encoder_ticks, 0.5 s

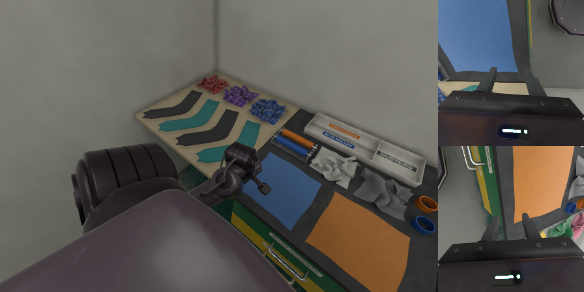R joints -25 -3 -14 133 28 -77 57, 405 -167 884, 49 11 -87, 84 19 50, 44. L joints -22 13 -3 135 33 -99 65, 362 273 894, 25 6 -97, -97 5 -25, 56. Torso joints 757. Base. Head 54 49. Camera 98 60 1466, 38 54 -75, 81 -58 0
1759,2019,1894,3559,2368,1176,2699,44,1797,2194,2009,3583,2425,919,2784,56,757,0,0,2048,2667,2603

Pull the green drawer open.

1760,2024,1890,3559,2370,1176,2703,43,1797,2192,2011,3583,2426,919,2780,56,757,7,82,2068,2667,2603
